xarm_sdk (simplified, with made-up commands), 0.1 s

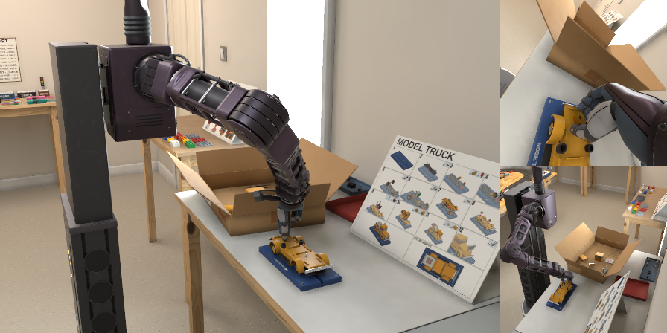R 335 -229 59, 0 -1 -100, 44 90 -1, 26, tips 13 20 104, 20 59 105, 5 58 105, -8 35 51, -18 33 46. Base. Camera -217 -1262 575, 39 88 -28, 91 -41 -1
arm.set_servo_cartesian([335.3, -228.7, 59.1, -179.6, 0.2, 154.1])
arm.set_gripper_position(275)
arm.move_thumb(13.1, 20.0, 104.5)
arm.move_index(20.1, 58.9, 105.2)
arm.move_middle(4.7, 58.4, 105.3)
arm.move_ring(-8.1, 34.7, 51.2)
arm.move_little(-18.2, 33.3, 46.3)
base.move(0.0, 0.0, 0.0)

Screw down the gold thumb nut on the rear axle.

arm.set_servo_cartesian([335.0, -228.2, 60.8, -179.7, 0.2, 169.1])
arm.set_gripper_position(271)
arm.move_thumb(13.0, 20.4, 104.5)
arm.move_index(20.1, 58.5, 105.1)
arm.move_middle(5.7, 58.2, 105.3)
arm.move_ring(-8.1, 34.8, 53.5)
arm.move_little(-18.0, 33.5, 46.6)
base.move(0.0, 0.1, 0.0)
